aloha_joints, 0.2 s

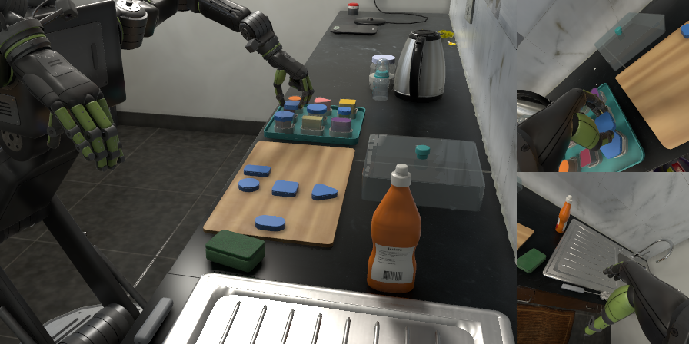R joints 76 67 -40 114 75 -99 37, 451 -329 291, 0 0 -100, 100 0 0, 96, tips 15 -12 123, 21 106 124, 4 106 125, -13 107 122, -28 104 102. L joints 68 106 -79 122 65 -48 43, 362 484 100, 0 0 -100, -96 -27 0, 33, tips 15 -23 124, 23 -72 125, 5 -71 125, -10 -43 56, -22 -42 51. Torso joints 389. Base. Camera 1033 -844 602, -46 78 -43, 87 50 -1
[1.186, 1.856, -1.381, 2.121, 1.136, -0.842, 0.755, 0.35, 0.015, -0.023, 0.124, 0.023, -0.072, 0.125, 0.005, -0.071, 0.125, -0.010, -0.043, 0.056, -0.022, -0.042, 0.051, 1.334, 1.169, -0.697, 1.984, 1.303, -1.720, 0.653, 1.00, 0.015, -0.012, 0.123, 0.021, 0.106, 0.124, 0.004, 0.106, 0.125, -0.013, 0.107, 0.122, -0.028, 0.104, 0.102, 0.389, 0.000, 0.000, 0.000]

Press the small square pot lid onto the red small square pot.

[1.184, 1.962, -1.420, 2.044, 1.281, -0.737, 0.540, 0.20, 0.018, -0.053, 0.114, 0.022, -0.055, 0.121, 0.005, -0.056, 0.120, -0.010, -0.043, 0.055, -0.022, -0.042, 0.051, 1.333, 1.170, -0.697, 1.985, 1.302, -1.720, 0.653, 1.00, 0.015, -0.012, 0.123, 0.021, 0.106, 0.124, 0.004, 0.106, 0.125, -0.013, 0.107, 0.122, -0.028, 0.104, 0.102, 0.389, 0.000, 0.000, 0.000]
